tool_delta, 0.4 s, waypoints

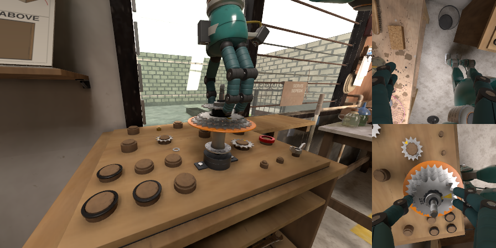R 70 28 254, 4 100 -2, 23 -3 -97, 69, tips 0 -45 146, 12 41 147, -12 41 147. L -419 -183 -101, 0 100 0, 87 0 50, 126, tips 0 75 145, 12 -74 147, -12 -74 147. Base. Head -30 16. Camera 178, 0 27 96, 100 0 0

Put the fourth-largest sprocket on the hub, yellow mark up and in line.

R500500501500497500485t500505500i500497500m500495500 L500500500 B500500500
